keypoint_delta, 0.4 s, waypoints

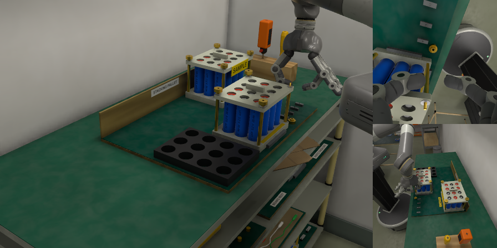R 346 492 1218, -4 98 -20, 92 -4 -39, 29, tips 0 -27 158, 30 124 158, 0 25 160, -30 122 159. Base. Camera 623, 1 45 89, 100 -2 0

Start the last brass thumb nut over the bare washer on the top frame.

R502606501502499498493500498t500500500i500501499m500500499r500503497 B500500500
